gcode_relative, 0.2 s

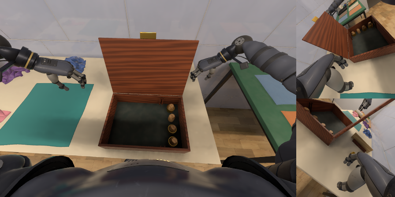R 551 -305 101, 3 0 -100, -4 100 0, 61, tips 15 9 125, 24 85 125, 7 85 125, -10 40 66, -22 39 60. L 409 318 203, 0 0 -100, -30 95 0, 49, tips 15 -14 125, 23 -79 125, 6 -78 125, -10 -40 66, -21 -39 60. Base. Head 0 57. Camera 120 0 555, 54 0 -84, 0 -100 0

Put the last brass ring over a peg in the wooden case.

T1 G91 G1 X35.7 Y0.5 Z-5.2 A0.4 B1.1 C3.3 S61.2
T2 G91 G1 X0.0 Y0.0 Z0.0 A0.0 B0.0 C0.0 S49.1
